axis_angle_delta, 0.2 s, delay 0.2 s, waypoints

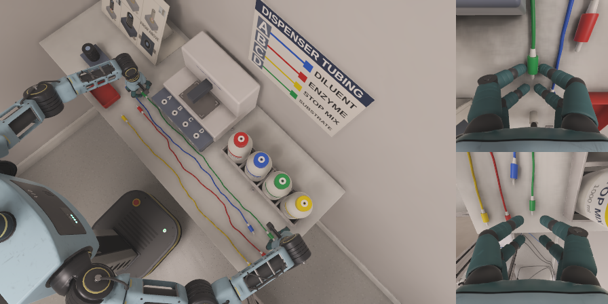R 487 -553 112, 1 6 -100, 99 -10 0, 23, tips 19 -20 131, 19 20 131, -19 20 131, -19 -20 131. L 578 315 15, 0 6 -100, -100 9 0, 16, tips 19 17 130, 19 -16 129, -19 -11 129, -19 11 129. Base. Camera 393 -377 1197, 19 17 -97, 67 -74 1

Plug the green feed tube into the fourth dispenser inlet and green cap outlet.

right position: 0.0 -0.1 0.0; thumb: 0.0 0.0 0.0; index: 0.0 0.0 0.0; middle: 0.0 0.0 0.0; ring: 0.0 0.0 0.0
left position: 0.0 -0.2 0.7; rotation: -0.98 -0.22 0.00 0.2; gripper: 2.7; thumb: 0.0 0.4 0.1; index: 0.0 -0.6 0.2; middle: 0.0 0.0 0.0; ring: 0.0 0.0 0.0
base: 0.0 0.0 0.0
